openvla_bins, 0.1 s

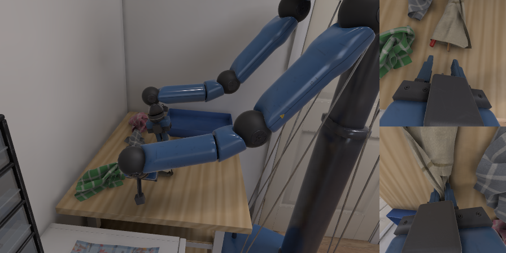R -110 79 1083, 19 89 41, -98 13 16, 14. L -144 169 849, 1 36 93, 99 10 -5, 47. Base. Camera 583, 6 -90 -44

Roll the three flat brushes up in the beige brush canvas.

128 129 129 129 124 137 26 129 128 130 119 127 128 122 128 128 128
